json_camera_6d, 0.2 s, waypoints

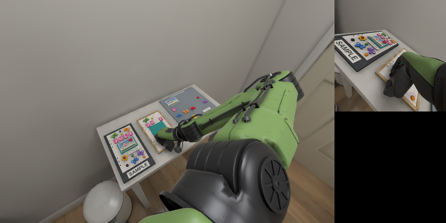R -17 168 691, -10 72 68, -78 -48 40, 12, tips 18 27 107, 17 66 108, 7 43 74, -10 40 66. Base. Head -51 48. Camera 626, 0 -67 -75
{"arm": {"position": [-0.017, 0.168, 0.691], "rotation": [-0.621, 0.489, -0.612, -0.777, -0.485, 0.401], "gripper": 0.012, "thumb": [0.018, 0.027, 0.107], "index": [0.017, 0.066, 0.108], "middle": [0.007, 0.043, 0.074], "ring": [-0.010, 0.040, 0.066]}, "base": [0.000, 0.000, 0.000], "head": [-0.893, 0.841]}

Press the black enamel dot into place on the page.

{"arm": {"position": [-0.019, 0.167, 0.692], "rotation": [-0.617, 0.492, -0.614, -0.781, -0.482, 0.398], "gripper": 0.012, "thumb": [0.017, 0.027, 0.107], "index": [0.017, 0.066, 0.108], "middle": [0.007, 0.043, 0.074], "ring": [-0.010, 0.040, 0.066]}, "base": [0.000, 0.000, 0.000], "head": [-0.891, 0.841]}
